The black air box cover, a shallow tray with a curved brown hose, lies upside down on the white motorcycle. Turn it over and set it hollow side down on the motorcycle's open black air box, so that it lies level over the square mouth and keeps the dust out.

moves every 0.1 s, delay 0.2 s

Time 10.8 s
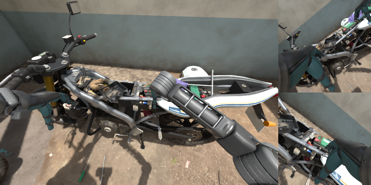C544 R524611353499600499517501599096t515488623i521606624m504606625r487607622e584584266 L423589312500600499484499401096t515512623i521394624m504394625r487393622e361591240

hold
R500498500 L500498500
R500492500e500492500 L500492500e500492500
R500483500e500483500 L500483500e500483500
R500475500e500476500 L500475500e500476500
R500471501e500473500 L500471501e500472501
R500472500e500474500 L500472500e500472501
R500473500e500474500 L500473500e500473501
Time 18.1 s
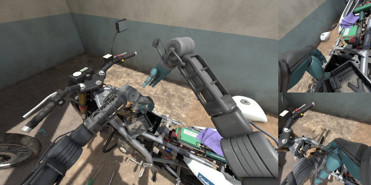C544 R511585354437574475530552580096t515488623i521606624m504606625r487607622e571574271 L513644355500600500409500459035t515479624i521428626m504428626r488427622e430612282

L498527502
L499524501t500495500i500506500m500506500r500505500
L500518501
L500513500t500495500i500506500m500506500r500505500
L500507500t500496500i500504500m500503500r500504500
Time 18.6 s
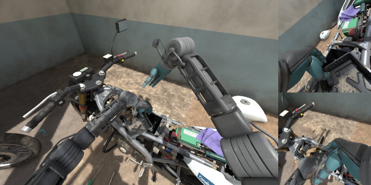C544 R511585354437574475530552580096t515488623i521606624m504606625r487607622e571574271 L511657356500600500409499458031t515477624i521431626m504431626r488430622e431615280

L500503500i500503499m500501499
Lt501490498i500507498m500504499
Lt502483495i500510497m500506498r500507500
Lt502476491i499513495m500508497
Lt502477490i499513495m500508497r500507500
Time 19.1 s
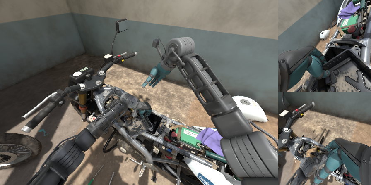C544 R511585354437574475530552580096t515488623i521606624m504606625r487607622e571574271 L511659356499600500409499458015t515468624i521439624m504437625r488435622e431616280

Lt502483493i499511496m500506498r500504500
Lt502486494i500512496
Lt502485493i500513495m500505499r500503500
Lt502483492i500515494m500506498r500504500
Lt502482492r501505498
Lm501506498r501506498
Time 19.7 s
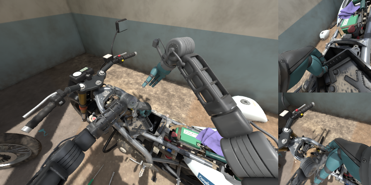C544 R511585354437574475530552580096t515488623i521606624m504606625r487607622e571574271 L511659356500600500409500458000t516458621i522445623m504444623r487444622e431616280

Lt502480491
R500499499500501501500t500503501i500498501m500499500r500497500 L500496500i498515494m501506498r500504498
R499497499499501501500t500512503i500494502m500496501 L500488499
R499493499498501503500t500505501i500497501m500498500 L500473498
R498488499497501504500t500514503i500492502m500494500 L499456497
R498486498496501506500t500495499i500502500m500500499 L497443495502502498500t502478489r500501500
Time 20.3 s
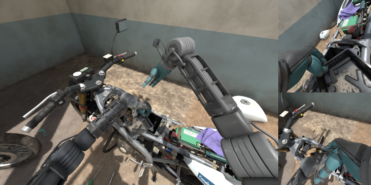C544 R511584354436573475530553579094t515494625i521602625m504604626r488604622e571573271 L511656355500600500409500458000t517458622i522446624m505445624r488446621e430615281

R498486498495501507500 L495439492506505494500
R498487498494501507500m500502500 L493441488509507491500t502475488r500499500
R498487498494502508500t500496499 L492442486511509490500
R498488498494502508500 L492445485512509489500e474498496
R500490498494502508500 L491448485513509488500m500504498r500503499e475499494
